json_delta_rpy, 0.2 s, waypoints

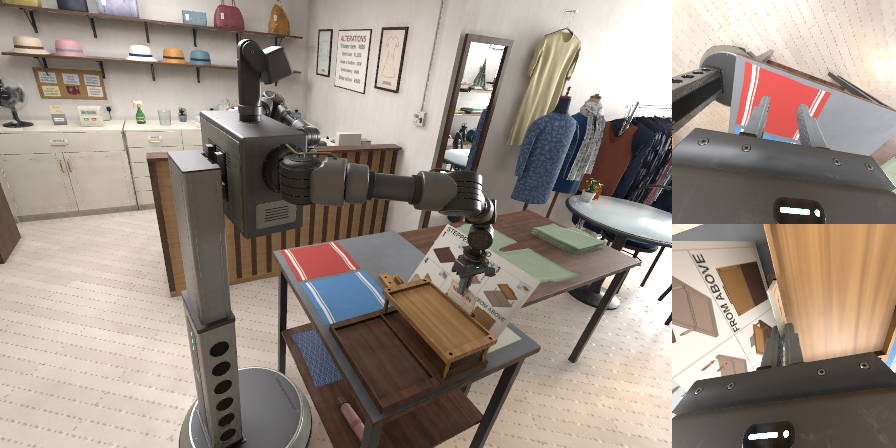R 594 -451 189, 0 1 -100, -99 15 0, 5. L 417 308 246, 0 0 -100, 100 -4 0, 38. Base. Camera -314 -921 854, 54 71 -45, 82 -56 8

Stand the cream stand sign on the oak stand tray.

{"right": {"position": {"x": -14.4, "y": 40.1, "z": 15.1}, "rotation": {"roll": 0.1, "pitch": 0.0, "yaw": 0.1}, "grip": 0.26}, "left": {"position": {"x": 8.8, "y": -19.3, "z": -54.2}, "rotation": {"roll": 0.0, "pitch": 0.0, "yaw": -2.5}}}
